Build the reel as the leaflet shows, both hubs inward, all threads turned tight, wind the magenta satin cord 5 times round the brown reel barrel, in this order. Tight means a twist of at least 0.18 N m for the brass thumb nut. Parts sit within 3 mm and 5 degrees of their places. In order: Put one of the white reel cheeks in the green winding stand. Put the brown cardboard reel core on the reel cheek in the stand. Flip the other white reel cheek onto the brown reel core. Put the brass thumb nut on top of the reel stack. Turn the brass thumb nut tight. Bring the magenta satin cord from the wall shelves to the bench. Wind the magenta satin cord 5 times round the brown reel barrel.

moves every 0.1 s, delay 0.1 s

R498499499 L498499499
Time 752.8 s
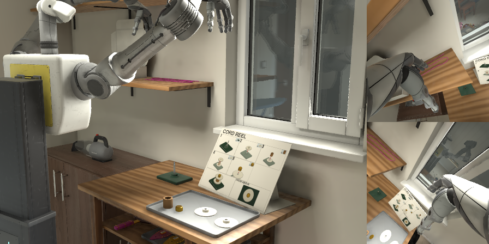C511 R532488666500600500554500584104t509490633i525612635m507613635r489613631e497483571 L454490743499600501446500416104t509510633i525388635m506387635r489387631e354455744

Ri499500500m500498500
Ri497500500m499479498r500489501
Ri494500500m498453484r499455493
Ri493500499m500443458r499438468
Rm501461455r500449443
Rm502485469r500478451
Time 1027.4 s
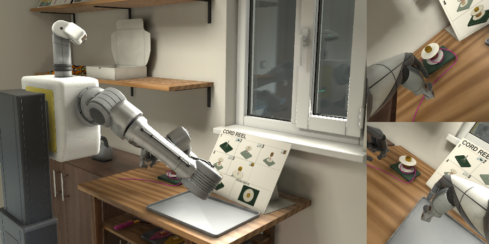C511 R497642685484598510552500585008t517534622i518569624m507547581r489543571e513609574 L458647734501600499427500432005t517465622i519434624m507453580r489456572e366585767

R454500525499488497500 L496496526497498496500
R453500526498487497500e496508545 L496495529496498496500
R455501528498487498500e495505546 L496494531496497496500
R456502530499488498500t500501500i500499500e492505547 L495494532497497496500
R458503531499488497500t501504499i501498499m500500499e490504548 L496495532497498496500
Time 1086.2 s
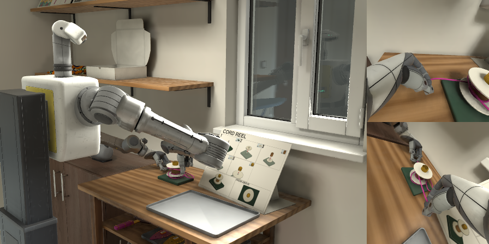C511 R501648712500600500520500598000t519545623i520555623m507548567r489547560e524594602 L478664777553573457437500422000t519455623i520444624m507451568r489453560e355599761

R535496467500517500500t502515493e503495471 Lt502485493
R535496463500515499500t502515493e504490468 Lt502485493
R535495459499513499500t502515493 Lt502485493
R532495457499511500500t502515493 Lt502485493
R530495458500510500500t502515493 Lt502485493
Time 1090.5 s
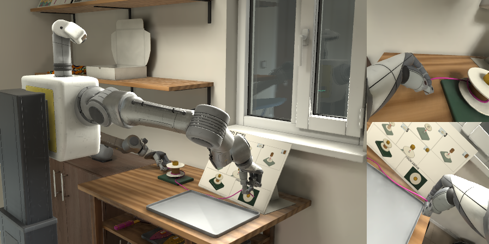C511 R562642631500600500566500575000t519545623i520555623m507548567r489547560e515557535 L478664776553573457437500422000t519455623i520444624m507451568r489453560e356600761

R512503478t502515493 Lt502485493
R512504478t502515493 Lt502485493
R510503481t502515493 Lt502485493
R506501487t502515493 Lt502485493
R502499494t502515493 Lt502485493
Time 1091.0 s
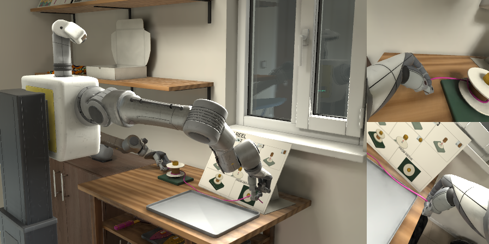C511 R569645621500600500566500575000t519545623i520555623m507548567r489547560e514553532 L478664776553573457437500422000t519455623i520444624m507451568r489453560e356600761

Rt502515493 Lt502485493
Rt502515493 Lt502485493
Rt502515493 Lt502485493
Rt502515493 Lt502485493
Rt502515493 Lt502485493
R498499501t502515493 Lt502485493
Rt502515493 Lt502485493
Rt502515493 Lt502485493
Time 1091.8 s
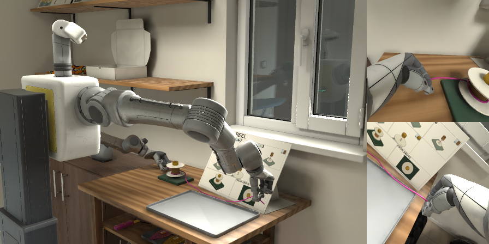C511 R569645620500600500566500575000t519545623i520555623m507548567r489547560e514553532 L478664776553573457437500422000t519455623i520444624m507451568r489453560e356600761

Rt502515493 Lt502485493
Rt502515493 Lt502485493
R499499499t502515493 Lt502485493
R501499496t502515493 Lt502485493
R503499493t502515493 Lt502485493
R503499491t502515493 Lt502485493
R503499491t502515493 Lt502485493
R503499491t502515493 Lt502485493
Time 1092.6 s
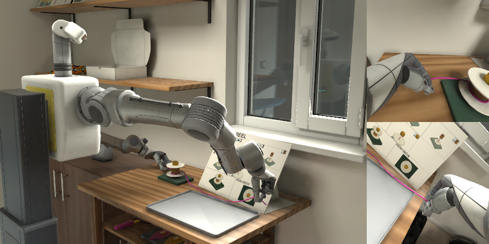C511 R571645617500600500566500575000t519545623i520555623m507548567r489547560e513552532 L478664776553573457437500422000t519455623i520444624m507451568r489453560e356600761

R503498492t502515493 Lt502485493
Rt502515493 Lt502485493
Rt502515493 Lt502485493
R499499500t502515493 Lt502485493
Rt502515493 Lt502485493
R499499499t502515493 Lt502485493
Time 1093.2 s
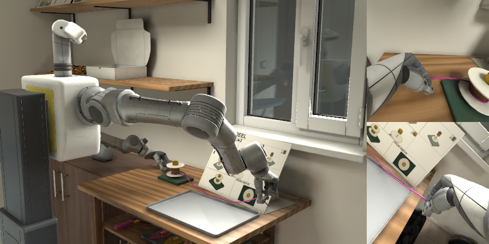C511 R573645614500600500566500575000t519545623i520555623m507548567r489547560e513550531 L478664776553573457437500422000t519455623i520444624m507451568r489453560e356600761

R500499496t502515493 Lt502485493
R502499493t502515493 Lt502485493
R503499492t502515493 Lt502485493
R503499493t502515493 Lt502485493
R501498496t502515493 Lt502485493
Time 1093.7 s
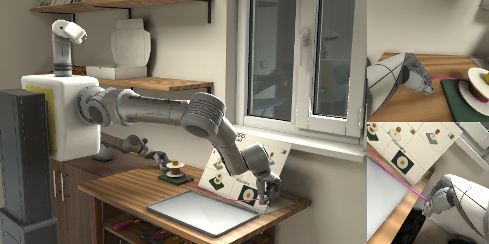C511 R574645611500600500566500575000t519545623i520555623m507548567r489547560e513549531 L478664776553573457437500422000t519455623i520444624m507451568r489453560e356600761

Rt502515493 Lt502485493
Rt502515493 Lt502485493
Rt502515493 Lt502485493
Rt502515493 Lt502485493
Rt502515493 Lt502485493
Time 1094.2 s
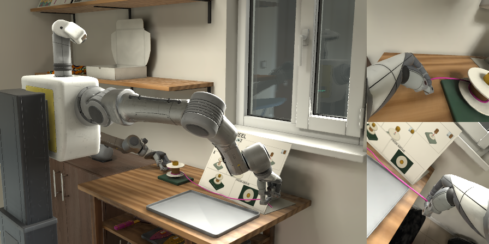C511 R575644611500600500566500575000t519545623i520555623m507548567r489547560e513549531 L478664776553573457437500422000t519455623i520444624m507451568r489453560e356600761

Rt502515493 Lt502485493
Rt502515493 Lt502485493
Rt502515493 Lt502485493
Rt502515493 Lt502485493
Rt502515493 Lt502485493
Rt502515493 Lt502485493
Rt502515493 Lt502485493
R498499500t502515493 Lt502485493
R496499501500497500500t502515493 Lt502485493
R493499502500493500500t502515493 Lt502485493
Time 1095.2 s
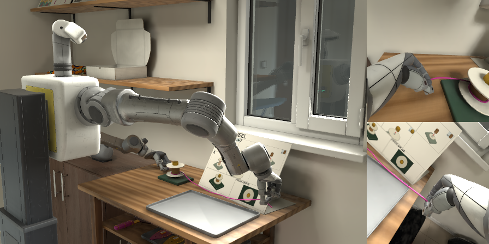C511 R574645611500600500564500576000t519545623i520555623m507548567r489547560e513548531 L478664776553573457437500422000t519455623i520444624m507451568r489453560e356600761

R490499503500488500500t502515493 Lt502485493
R486500505500484500500t502515493 Lt502485493
R484499508500482500500t502515493 Lt502485493
R483498511500481500500t502515493e508488512 Lt502485493
R481497517500481500500t502515493e509493513 Lt502485493
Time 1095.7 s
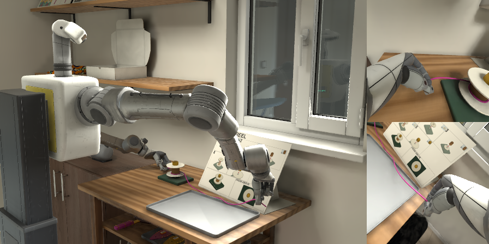C511 R568645614500600500540500592000t519545623i520555623m507548567r489547560e515543534 L478664776553573457437500422000t519455623i520444624m507451568r489453560e356600761

R478496523500481500500t502515493e510499514 Lt502485493
R475495529500480500500t502515493 Lt502485493
R474494535499480500500t502515493 Lt502485493
R473494539499481501500t502515493 Lt502485493
R472495543500483501500t502515493 Lt502485493
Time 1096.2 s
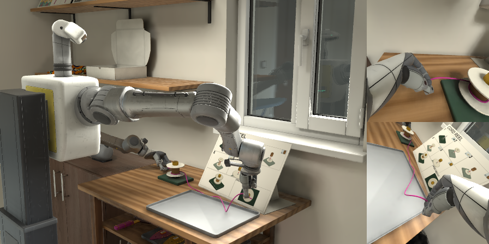C511 R555643631500600500505500600000t519545623i520555623m507548567r489547560e520545541 L478664776553573457437500422000t519455623i520444624m507451568r489453560e356600761

R471496546500489500500t502515493 Lt502485493
R471497547t502515493 Lt502485493
R471497548t502515493 Lt502485493
R471498548t502515493 Lt502485493
R471499548t502515493 Lt502485493
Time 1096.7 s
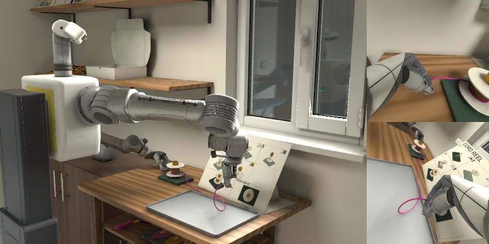C511 R540642656500600499495501600000t519545623i520555623m507548567r489547560e526555553 L478664776553573457437500422000t519455623i520444624m507451568r489453560e356599761

R471499548t502515493e511525532 Lt502485493
R471499548t502515494 Lt502485493
R471499548t502515494 Lt502485493
R472498548t502515493 Lt502485493
R472498548t502515493 Lt502485493
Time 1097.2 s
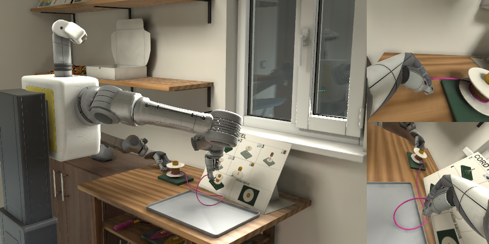C511 R525642682500600499495501600000t519545623i520555623m507548567r489547560e531569572 L478664777553573457437500422000t519455623i520444624m507451568r489453560e356599761

R471499548t502515493 Lt502485493
R471499548t502515494 Lt502485493
R471498548t502515494e498517550 Lt502485493
R471498547t502515493 Lt502485493
R469499544t502515493 Lt502485493
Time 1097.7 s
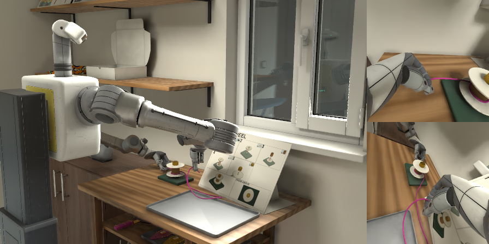C511 R511642706500600499495501600000t519545623i520555623m507548567r489547560e530578593 L478664777553573457437500422000t519455623i520444624m507451568r489453560e356599761

R468499540t502515493 Lt502485493
R467499536t502515493 Lt502485493
R466498533t502515493 Lt502485493
R464499531501498500500t502515493e487508538 Lt502485493
R464500530501496500500t502515494e486505538 Lt502485493
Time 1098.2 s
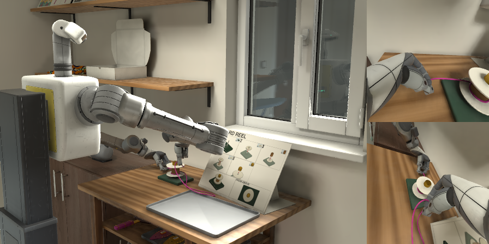C511 R493642727500600499495501600000t519545622i520555623m507548567r489547560e525585616 L478664777553573457437500422000t519455623i520444624m507451568r489453560e355599761

R465500531501494500500t502515494e484503538 Lt502485493
R466500531501493500500t502515493 Lt502485493
R472502532501494500500t502515493 Lt502485493
R479504534t502515493 Lt502485493
R490505536501501500500t502515493 Lt502485493
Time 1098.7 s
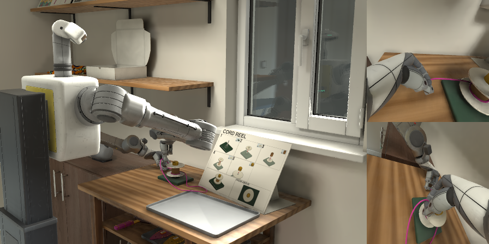C511 R475643745500600500484500599000t519545623i520555623m507548567r489547560e516587637 L478664777553573457437500422000t519455623i520444624m507451568r489453560e355599761

R500506536501504500500t502515493 Lt502485493
R512506534501507500500t502515493 Lt502485493
R522506530501509499500t502515494 Lt502485493
R530505522501512499500t502515494 Lt502485493
R535503514501516500500t502515493e491500510 Lt502485493
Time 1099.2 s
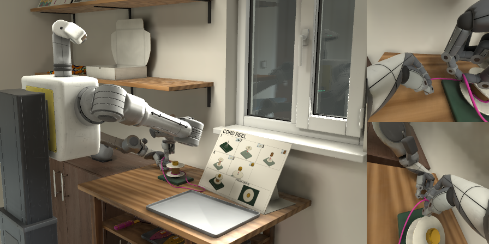C511 R481647765500600499498501600000t519545623i520555623m507548567r489547560e503587654 L478664777553573457437500422000t519455623i520444624m507451568r489453560e356599761

R537501503501518500500t502515493e497502502 Lt502485493
R537500494501519499500t502515493e502504495 Lt502485493
R534499485501520499500t502515493 Lt502485493
R528498478501519499500t502515493 Lt502485493
R523497473500518499500t502515493 Lt502485493
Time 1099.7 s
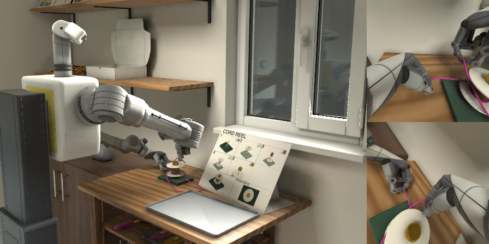C511 R498647763499600500529500596000t519545622i520555623m507548567r489547560e504588652 L478664777553573457437500422000t519455623i520444624m507451568r489453560e355599761

R519498469500518499500t502515493 Lt502485493
R514500465500517500500t502515494 Lt502485493
R511502461500516500500t502515494e511511474 Lt502485493
R507504456499513500500t502515493e512510470 Lt502485493
R504504453499508500500t502515493e512510466 Lt502485493
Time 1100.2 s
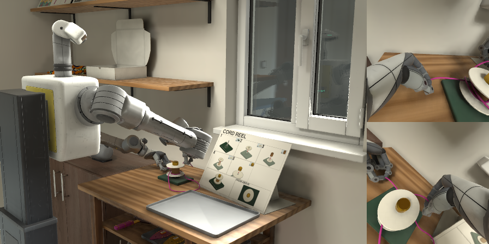C511 R507648743500600501559499581000t519545623i520555623m507548567r489547560e512596634 L478664777553573457437500422000t519455623i520444624m507451568r489453560e355599761

R503503451499505500500t502515493e513508463 Lt502485493
R504502450499503500500t502515493 Lt502485493
R510502450499502500500t502515493 Lt502485493
R519502450t502515493 Lt502485493
R526501450499501501500t502515493e514493453 Lt502485493
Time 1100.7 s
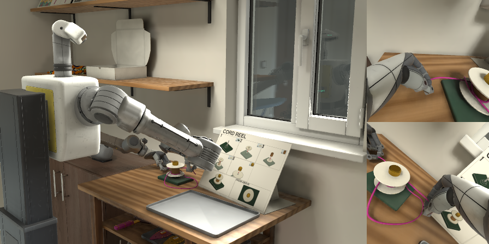C511 R512649718501600501564499577000t519545622i520555623m507548567r489547560e519599611 L478664777553573457437500422000t519455623i520444624m507451568r489453560e355599761

R529501450499501501500t502515493e513489452 Lt502485493
R529501451499501500500t502514493e510488453 Lt502485493
R529501451499501500500t502514493e507487453 Lt502485493
R528500453t502515494e505486455 Lt502485493
R526500457500501500500t502515494e503485459 Lt502485493
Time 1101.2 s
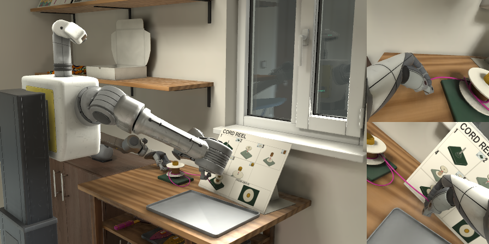C511 R526650694500600500565500576000t519545622i520555623m507548567r489547560e524594589 L478664777553573457437500422000t519455623i520444624m507451568r489453560e355599761

R521500466t502515494 Lt502485493
R514500476t502515493 Lt502485493
R508500487499501501500t502515493 Lt502485493
Rt502515493 Lt502485493
R500499499t502515494 Lt502485493
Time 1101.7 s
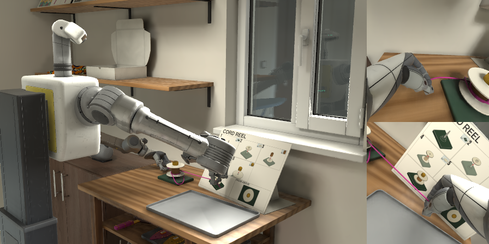C511 R535650681499600500566500575000t519545622i520555623m507548567r489547560e525588573 L478664777553573457437500422000t519455623i520444624m507451568r489453560e355600761

Rt502515494 Lt502485493
Rt502515493 Lt502485493
Rt502514493 Lt502485493
Rt502514493 Lt502485493
R500499499t502514494 Lt502485493
Rt502515494 Lt502485493
Rt502515494 Lt502485493
Rt502515493 Lt502485493
Rt502515493 Lt502485493
Rt502515493 L500496498501501501500t502485493
Rt502515494 L501491498503501504500t502485493
